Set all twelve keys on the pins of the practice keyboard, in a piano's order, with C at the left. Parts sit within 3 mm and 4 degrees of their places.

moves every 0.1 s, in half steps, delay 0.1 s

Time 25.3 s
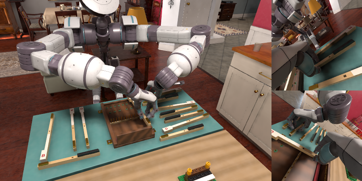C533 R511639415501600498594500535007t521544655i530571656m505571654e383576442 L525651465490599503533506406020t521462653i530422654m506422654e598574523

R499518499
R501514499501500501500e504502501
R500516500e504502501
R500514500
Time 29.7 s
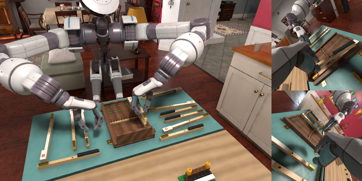C533 R449640395520596478593489536020t521537654i530578655m506578655e327584459 L507630416500599487597503524007t521456655i530429657m505428655e595563520

R477512492500500497500 L497508486500486500500e494490495
R489506495 L498506493500492500500
R496506499 L498504496
hold
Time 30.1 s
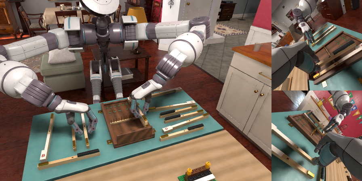C533 R444642394522595478592487536020t521537654i530578655m506578655e323587462 L506631413500599488595503532007t521456655i530429657m505428655e593561518

R500504500 L500502500
hold
hold
hold
R500514500 L504506501496498502500
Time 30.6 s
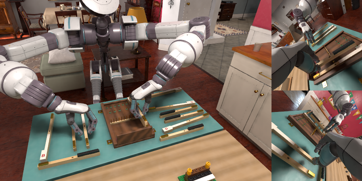C533 R444642394522595478592487536020t521537654i530578655m506578655e323587462 L506632413500599488595504532007t521456655i530429657m505428655e593561518

R500528500 L507512501493496504500
R500534500 L507516501493498504500
R501532499e504512498 L503518500496500502500
R500532500e504512498 L500518500497500500500
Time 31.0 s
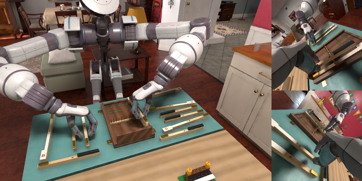C533 R444648394522595479592487536020t521537654i530578655m506578655e323591462 L507634413498599484594507534007t521456655i530429657m505428655e595563520

R499528501e500508500 L499516501496500499500
R499516501 L499518504
L500516503496500499500
L500514500496502499500
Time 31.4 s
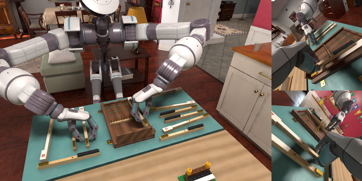C533 R444653394522595479592487536020t521538654i530578655m506578655e323592462 L507638413499598482594507533007t521456655i530429657m505428655e595564520

L499514501497502497500
L499512501
L499510501
hold
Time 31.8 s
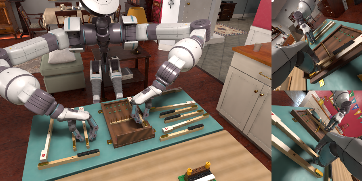C533 R444652394522595478592487536020t521538654i530578655m506578655e323592462 L507641413500598480594507532007t521456655i530429657m505428655e596566521

L500504500
hold
hold
Rt501510500i500491500m500492500 L500504500499500501500
hold
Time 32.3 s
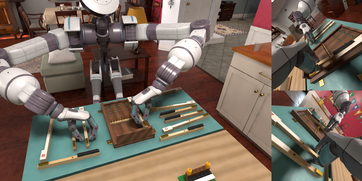C533 R444652394522595478592487536020t521538654i530578655m506578655e323592462 L507641413500598480594506533007t521456655i530429657m505428655e596566520

Ri500491500
Rt501508499i500492499m500495500
Rt501512497i500489497m500493498
Rt501516495i499488496m500491497
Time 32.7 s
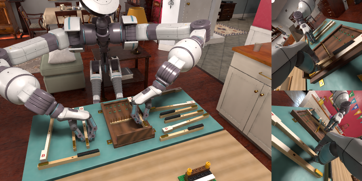C533 R444652394522595478592487536008t522543655i530571656m506571656e323592462 L507641413500598479594507533007t521456655i530429657m505428655e596566521

Rt501518494m500491495
Rt500519493m501490494
Rt501522493m501490494
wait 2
Lt499498499i500507498m501500500
R501498499 Lt501500500i500501500m500501500
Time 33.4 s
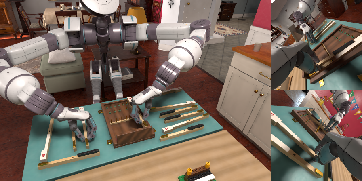C533 R444652394522595479592487536007t521543654i529571656m505570654e323592462 L507641413500598479594507533007t521456655i530429657m505428655e596566521

R501484499 Lt500501500i500499500m500499500
R506464500
R527444506497500500500e510470493 Li500499500m500499500
R553436514494500503500e522456485 L501502501t500501500i500499500m500499500
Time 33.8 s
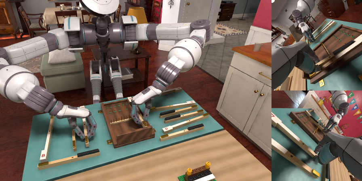C533 R445647394522595478592487536007t521543654i529571656m505570654e323590462 L507640413500598479594507533010t521457655i530427657m505426656e596566521

R576438522493502507500e539450476 L501486501t500505499i500495499m500495499
R590448527492504509500e547452473 L506468503500498500500t500508499i500490498m500492499
R597456531492502506500e556454470 L526458513499482501500t500506499i500494498e514466535
R596460530493502502500e560460471 L549462527497464500500t500502500i500498499m501498500e529472566
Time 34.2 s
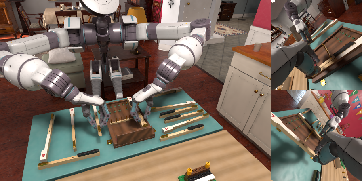C533 R461635398517595473593494535007t521543654i529571656m505570654e331581457 L508636414500598479594507534022t521463654i530421655m505420655e596564522

R599462530e564470473 L568474539493454502500t500499500m501502500e544506591
R601468530501498496500e568480471 L576490544490448505500i500502500e548528600
R603478528504496496500e573488472 L579500544489448506500m500502500e547540608
R600486525504498496500e576492475 L576502542487448507500e539546605
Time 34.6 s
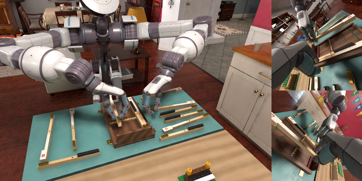C533 R483628405518594472593493536007t521543654i529571656m505570654e345574451 L523632422506597475576512564022t521463654i530421655m506421655e604564539

R597496525506498497500e576494478 L578504543489448509500e530546600
R587508524e570498481 L579506544492446509500
R561520519e555504486 L578508543496446510500
R536526509 L578508540500446508500
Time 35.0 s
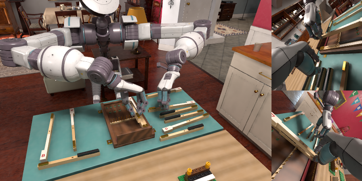C533 R502628410519595475593491537007t521543654i529571656m505570654e361572446 L540633431510595472545521587021t521463654i530422655m506421655e612573561

R514522502 L575510537506448508500
R504516501 L573512536510448507500
R500508500 L573514536514448508500
R500506500 L572514535517448508500
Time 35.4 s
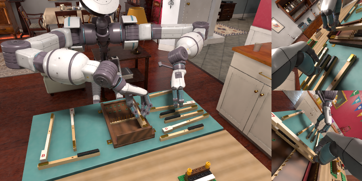C533 R506632410519595475593491537007t521543654i529571656m505570654e366574445 L558636440512598482502518598021t521463654i530422655m506421655e614579575

L567516531517452505500
L557516527514458502500
L542516520510470501500
L529512513507480501500e500494500
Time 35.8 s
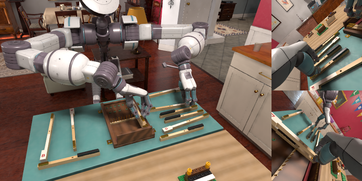C533 R506633410519595475593491537007t521543654i529571656m505570654e366575445 L570638446511599494474509596021t521463654i530422655m506421655e614580577

L517510508504488501500
L510508504503492500500
L504508501
L500504500
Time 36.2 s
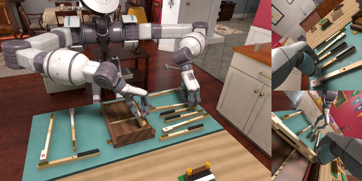C533 R506633411519595475593491537007t521543654i529571656m505570654e366574445 L573640448511599497465506594021t521463654i530422655m506421655e614579577

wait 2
L500500500
hold
R500502500 L500502500
R500508500499496501500 L501512501494500497500
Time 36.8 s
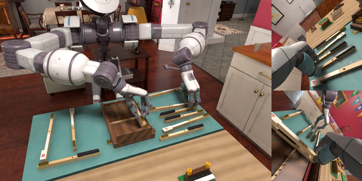C533 R506633410519595475593491537007t521543654i529571656m505570654e366574445 L573641448511599498466506594021t521463654i530422655m506421655e614579577

R499514499494494503500 L501524501490500496500
R500518500494494500500 L503532500491500497500
R500520500496498499500 L503532500496500499500
R499520499 L501530501
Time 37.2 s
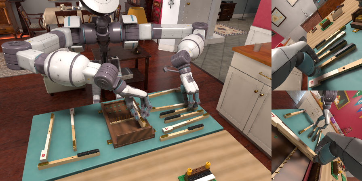C533 R506635410520594473591493540007t521543654i529571656m505570654e366576444 L574645448513599493466511593021t521463654i530422655m506421655e614581578

R499518501497500500500 L500526500
R499518501 L500516500
R499518501499500499500 L500506500
R500514500e501500499
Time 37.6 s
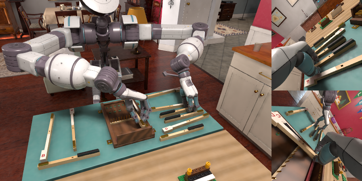C533 R505639410520594471591493540007t521543654i529571656m505570654e365578444 L574650448513599492466512593021t521463654i530422655m506421655e614582578

R500510500e497496500 Le503498503
Re500496500
hold
R500500500
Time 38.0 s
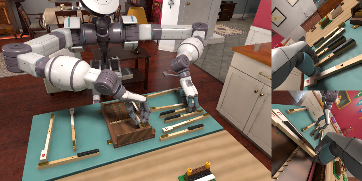C533 R505642410520593471591493540007t521543654i529571656m505570654e365578444 L574650448513599492466512593021t521462654i530422655m506421655e614582578

hold
hold
hold
Lt501490500i500509500m500507500
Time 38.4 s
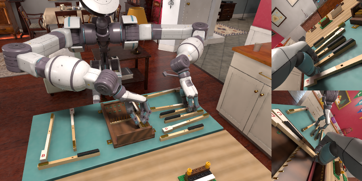C533 R505642410520593471591493540007t521543654i529571656m505570654e365578444 L574651448513599492466512593021t521463654i530422655m506421655e614582578

hold
Li500509500
Lt501493499i500507499m500503500
Lt501489497i500510497m500504498
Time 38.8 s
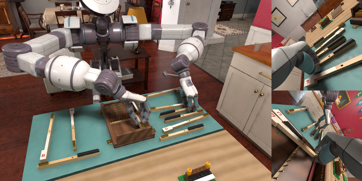C533 R505642410520593471591493540007t521543654i529571656m505570654e365578444 L574650448513599492466512593009t522457654i530428656m506427655e614581578

Lt501486496i499511497m500506498
Lt501484495m500507497
Lt500483494
Lt500482494m501508496
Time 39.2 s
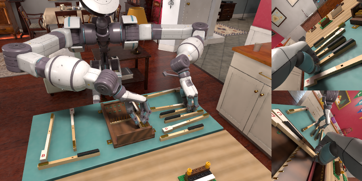C533 R505642410520593471591493540007t521543654i529571656m505570654e365578444 L574650448513599492466512593007t521456654i530429656m506428655e614581578

hold
hold
Rt499503499i500494498m501500500 L500482500
Rt501500500i500499500m500499500 L496460499499504499500
Rt500499500i500501500m500501500 L474442487496518499500
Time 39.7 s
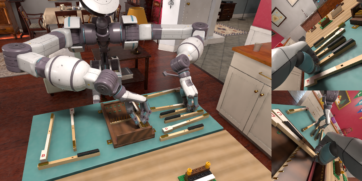C533 R505642410520593471591493540007t521543654i529571656m505570654e365578444 L574649448513599492466512593007t521456654i530429656m506428655e614581578

L447438475496532499500
Ri500501500m500501500 L428442465493544496500
R500498500t500500499i500501500m500501500 L420450460489550495500
R500482500t500496499i500505499m500505499e500496500 L415458459487552493500e498480470
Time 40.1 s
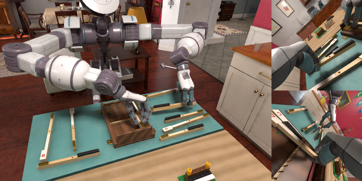C533 R505642410520593471591493540011t522541655i529573656m505571654e365578444 L564637443513598486486516598007t521456654i530429656m506428655e614580577

R497464497500504500500t500493499i500510499m500508500e492482503 L414462460488554492500
R474454484501516501500t500496499i500506499e479462508 L412464459491554492500
R447454469504530501500t500499500i500502500m500503501e455452515 L411468457496554493500
R425466457507540498500t500502500i500498500e438452522 L409472453498554493500
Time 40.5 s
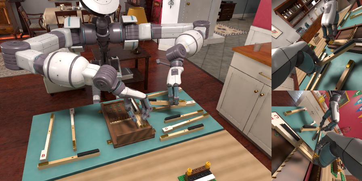C533 R502634408517594470594493533023t521536653i530581655m505579654e360571446 L544628433511596473530523593007t521456654i530429656m506428655e612573564

R414482449508546494500m500499500e429460526 L409476453504554493500
R408492446508548491500e423468529 L411480452508554494500
R406496445505548489500 L412482450511554494500
R408500446504548487500e426480535 L414490452514554497500
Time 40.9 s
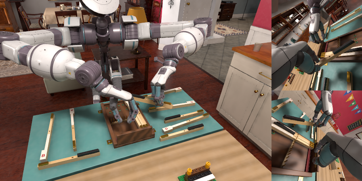C533 R486631399512595471599488503021t522538654i530579655m505579655e349565451 L527623425506596473561518577007t521456654i530429656m506428655e608566550

R406504448504548484500e432484535 L415498453516552498500
R408504446504548487500e436494533 L419512454514550500500
R409504448504550490500 L425522457511546500500
R411508446507552493500 L445534471508534500500
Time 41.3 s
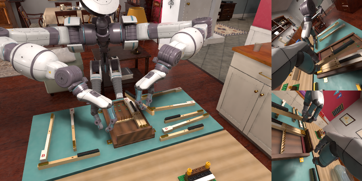C533 R465631388511595470592479468020t522538654i530579655m505578655e334562458 L508623415500598481587509549007t521456654i530429656m506428655e599563527

R411510446510552495500 L467538483504522501500
R415510447511550500500e478508512 L487530493
R419512449514550502500e492496506 L496520499500504500500
R419514449516550504500e499496501 L500510500
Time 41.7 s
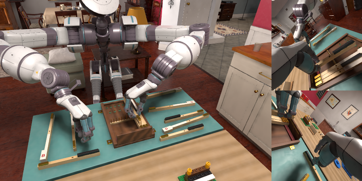C533 R444634375503597475570480432020t522538654i530579655m505578655e326565462 L499630411497599486594507533007t521456654i530429656m506428655e593569515

R421520450519550504500e506498497 L500508500
R426522453517546502500
R437524459514538502500
R454522470510528501500
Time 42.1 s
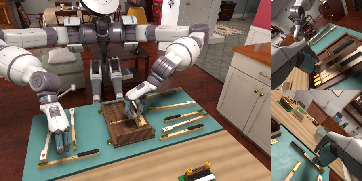C533 R429637366496599487546490412020t522538654i530579655m505578655e326566462 L499632411497599486594507532007t521456654i530429656m506428655e593570515

R471520481506520503500
R484514491501510501500
R493512496501504501500
R497508497500502500500
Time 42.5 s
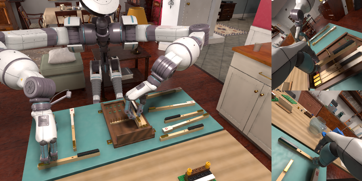C533 R421641362494600493532495405020t522538654i530579655m505578655e327567461 L499632411497599486594507532007t521456654i530429656m506428655e593570515

R500506500 L500500500
Re501496499
hold
hold
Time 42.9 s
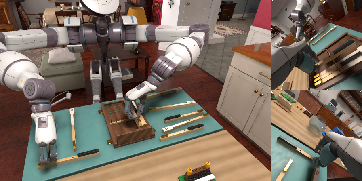C533 R420643362494600493531495405020t521538654i530579655m505578655e327568461 L499632411497599486594507532007t521456654i530429656m506428655e593570515

hold
L506508500497500503500
L510516498495500506500
L510520498494500503500
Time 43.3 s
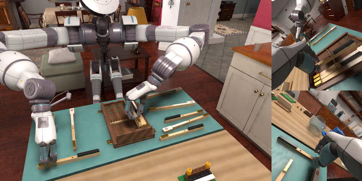C533 R420642362494600493531495405020t521538654i530579655m505578655e327567461 L500633411496599484594509532007t521456654i530429656m506428655e594572516

L503520500
L499520501496500499500
R499500499 L497520503496500499500e501502501
L497518503496500499500e503496506
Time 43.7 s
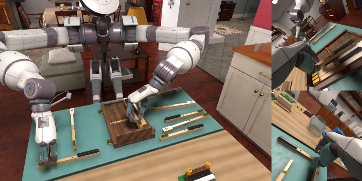C533 R421642361494600493531495405020t521538654i530579655m505578655e327568461 L500637410496598481594510532007t521456654i530429656m506428655e595573517

L499516501496500499500
L500510500496502499500
L500514503
L500506500499500499500
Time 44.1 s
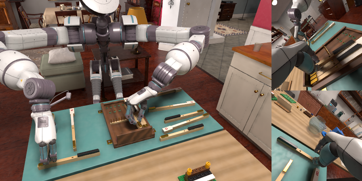C533 R421642362494600493531495405020t521538654i530579655m505578655e327567461 L500640411496598479594510531007t521456654i530429656m506428655e595574517

hold
Lt498493498m499500500
Lt498490497
Lt499491498i500508498
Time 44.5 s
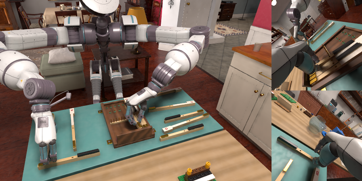C533 R420642361494600493531495405020t522538654i530579655m505578655e327567461 L500640411497597478595510531008t521456654i529429656m506428655e595574517

Lt500497499i500503499
Lt501500500i500500499m501501500
Lt500501500i500499500m501500500
Lt500501500
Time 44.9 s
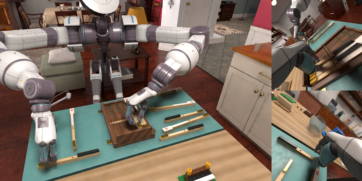C533 R420642361494600493531495405020t521538654i530579655m505578655e327567461 L500640411497597478595510531010t521457654i530427656m506427655e595574517

Lt500502500i500499500m500499499
L500500500t500504500i500498499m500497499
L500484500t500507500i500492499m500493499
L502466504500502500500t501508499i500493498m500493500
